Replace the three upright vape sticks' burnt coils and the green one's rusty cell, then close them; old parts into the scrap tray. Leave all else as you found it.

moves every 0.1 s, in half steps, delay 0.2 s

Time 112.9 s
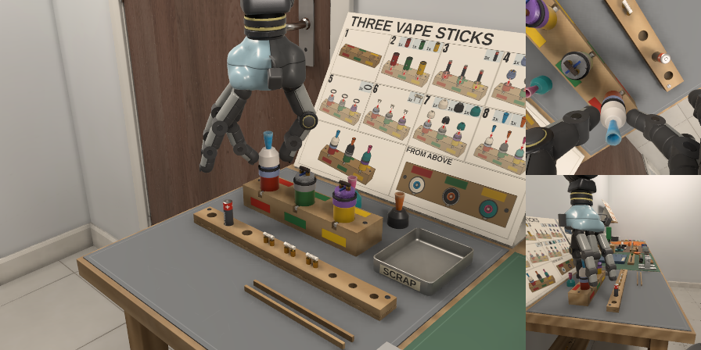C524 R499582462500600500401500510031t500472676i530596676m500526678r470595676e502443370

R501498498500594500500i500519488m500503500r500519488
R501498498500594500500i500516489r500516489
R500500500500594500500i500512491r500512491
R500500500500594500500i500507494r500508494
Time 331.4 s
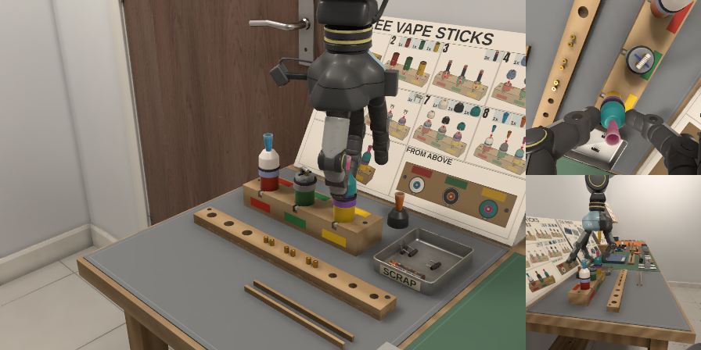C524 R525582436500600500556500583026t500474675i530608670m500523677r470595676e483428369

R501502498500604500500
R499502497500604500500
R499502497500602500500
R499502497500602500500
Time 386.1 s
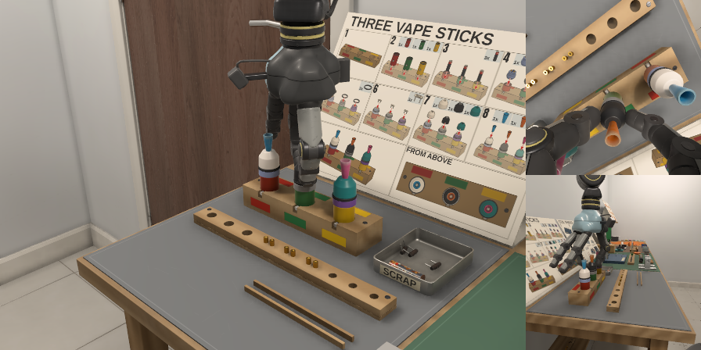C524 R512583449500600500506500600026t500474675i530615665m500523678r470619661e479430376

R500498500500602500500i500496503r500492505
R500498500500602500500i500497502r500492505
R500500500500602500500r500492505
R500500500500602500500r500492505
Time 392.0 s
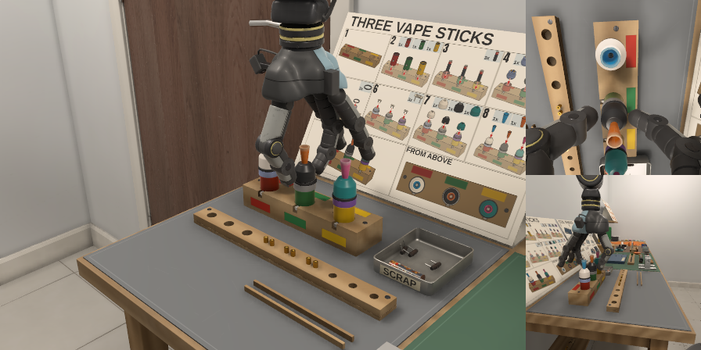C524 R511583449500600500564500577040t500468676i530609669m500530678r470610669e473430381

R501500498500398500500i500509493r500509492
R500498500500404500500t500501500i500507494m500498500r500507494
R502500501500418500500t500505500m500495500
R500500500500434500500t500508500m500495500
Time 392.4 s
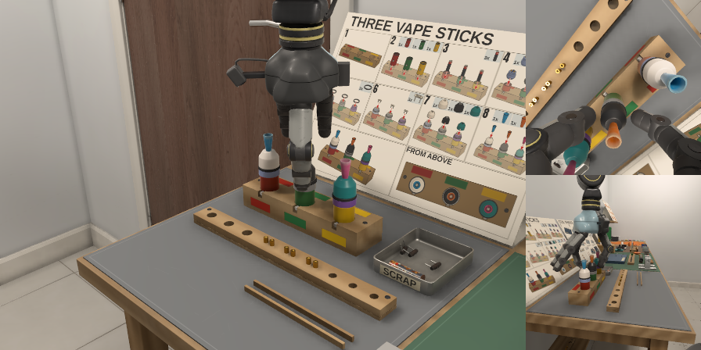C524 R512583449501600500493500600041t500467676i530623658m500531678r470622659e481431375

R498500499500458500500t500504500m500495500
R500500500499480502500t500504500m500495500
R500500500499500502500t500499500m500499500
R500500500502518501500t500503500i500498502m500496499r500499501
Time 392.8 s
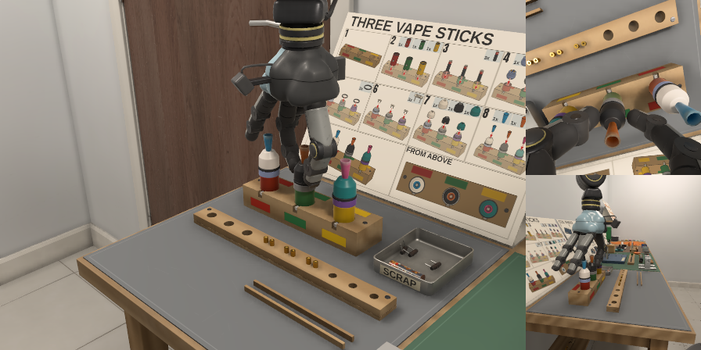C524 R511583449500600500458500591030t500472676i530625657m500525678r470625657e485432372

R500500500500544500500t500505498i500495505m500492497r500496504
R500500500500568500500t500509498i500493506m500488496r500491507
R501500503500586500500i500493506r500491507
R502498501500596500500t500508498i500492506m500488497r500492506
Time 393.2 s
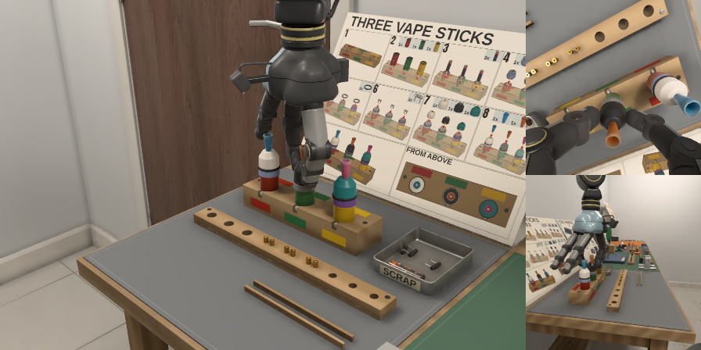C524 R511583449500600500488500599027t500473675i530621660m500523677r470621661e482431375

R502500501500600500500t500508498i500492506r500492506
R500500500500602500500i500492506m500488496r500492505
R500500500500602500500i500492505r500492505
R502500501500602500500i500492505r500492505
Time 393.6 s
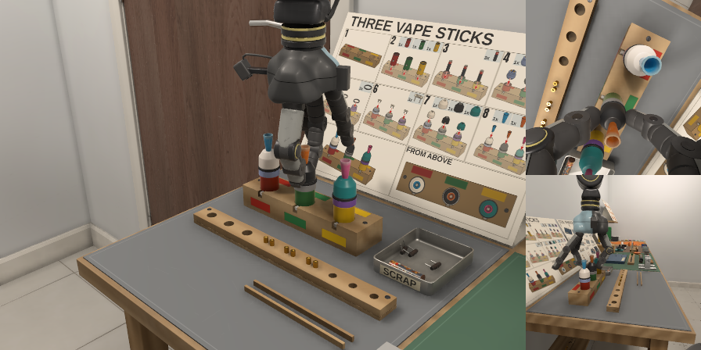C524 R512583449500600500560500580026t500474676i530612668m500523678r470610668e474430380

R501500498500602500500r500492505
R501500498500596500500i500494503r500492504
R500500500500580500500
R500500500498558499500i500496502
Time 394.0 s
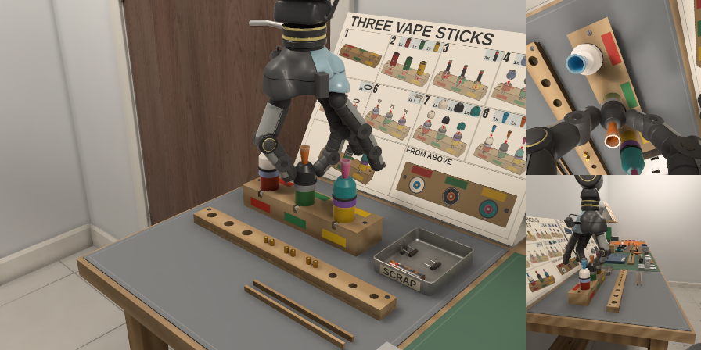C524 R512583449500600501599500516026t500474676i530603672m500523678r470601674e465430386

R500500500498528499500i500495502r500496501
R500500500500508500500
hold
Ri500497501
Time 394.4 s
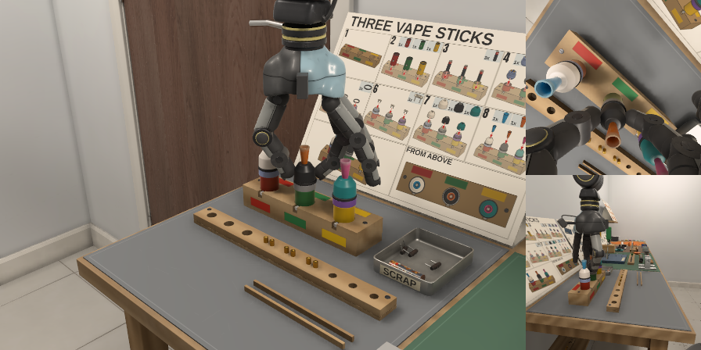C524 R512583449500600500599500489026t500474676i530597675m500523678r470595676e462430388

R500500500500498500500t500506498i500499501m500492497
R500498500500494500500t500502499i500501500m500497499
R500498500500486500500t500499500m500501500
R498500499500470500500
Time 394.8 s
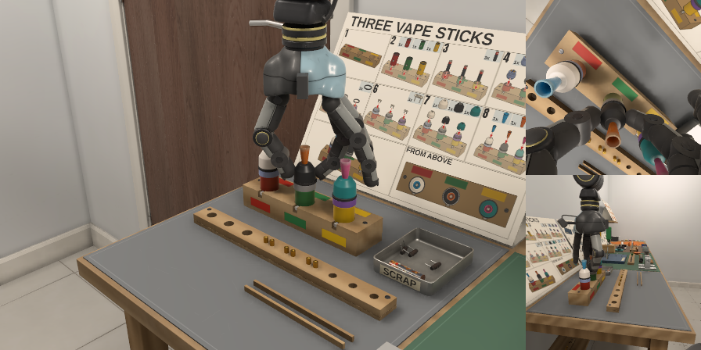C524 R512583449500600500600500491027t500474676i530596676m500524678r470594676e462430388

R498500499500450500500t500499500
R499500497500426500500t500499500m500501500
R499500497500410500500t500496500i500502499m500503500r500502499
R501498498500404500500t500494500i500512493m500507500r500512494
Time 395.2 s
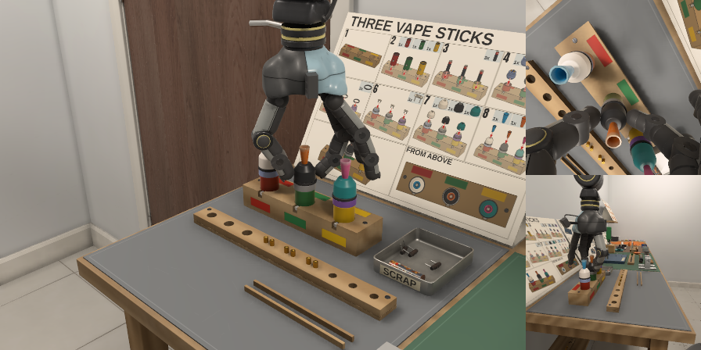C524 R512583449500600500596500528030t500472676i530597676m500526678r470594676e466430385

R500498500500402500500i500517490r500516491
R498500499500402500500i500516490m500503500r500521488e544502470
R499500497500402500500i500515489
R501500498500404500500i500512491r500511492
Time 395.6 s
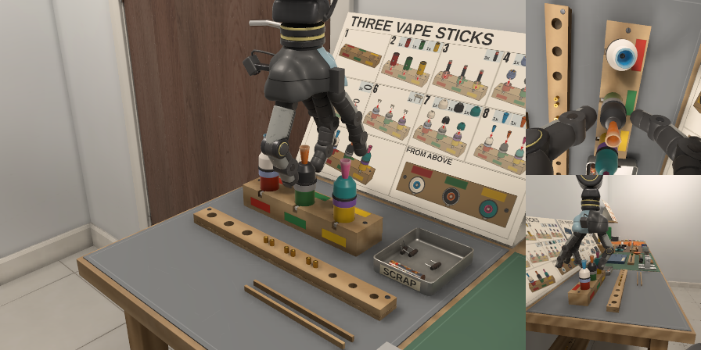C524 R511583449500600500551500586042t500467676i530612667m500532678r470610668e475430380

R500500500500408500500t500502500i500510492m500498500r500508493
R500500500500420500500t500506500i500505496m500495500
R500500500500436500500t500505500m500492500
R500500500500458500500t500505500m500495500
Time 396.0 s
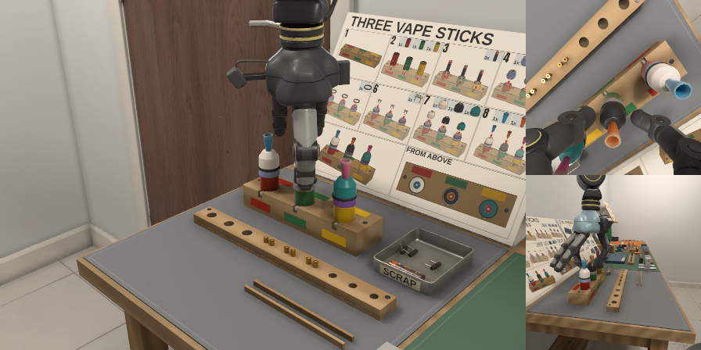C524 R512583449501600500485500599039t500468676i530624657m500530678r470623658e483431374

R500500500500478500500t500505500m500495500
R500500500500498500500t500505500m500496500
R502500501500518500500t500503499m500495499
R502500501499544502500t500508497i500496503m500486495r500496504
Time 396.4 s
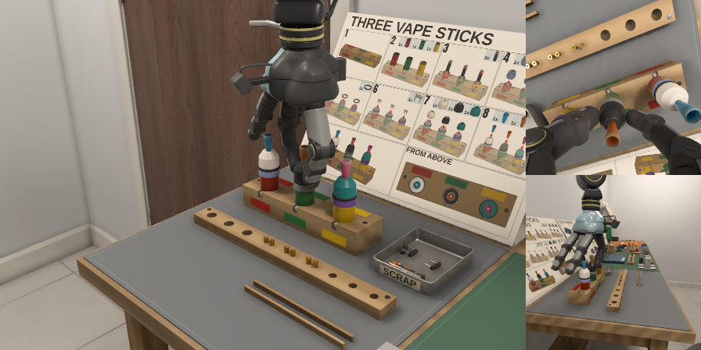C524 R511583449501600500465500594028t500473676i530625657m500524678r470624657e485431373

R500500500499568502500t500514495i500492507m500477491r500493506
R500500500500586500500t500515494i500492506m500476490r500492506
R500498500500592500500t500516494i500492506m500476490r500492506
R500498500500586500500i500492506r500492506
